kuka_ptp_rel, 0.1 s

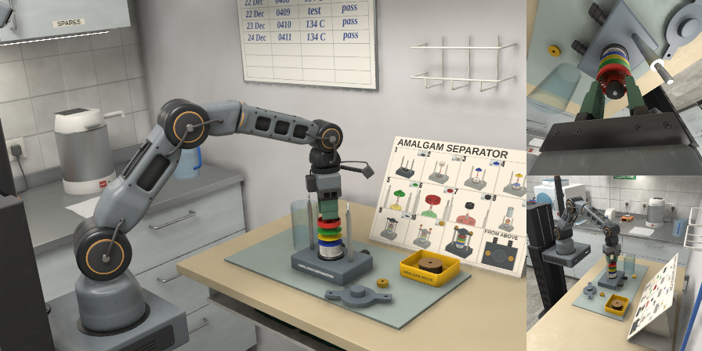R joints 21 35 75 0 70 -163, 562 -193 166, 0 0 -100, -62 -79 0, 35. Torso joints 536. Base. Camera -457 -1121 690, 63 72 -29, 73 -68 -9

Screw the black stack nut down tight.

PTP_REL {A1 -0.10, A2 0.03, A3 -0.05, A4 -0.05, A5 0.03, A6 -0.85}
GRIP(17.2)
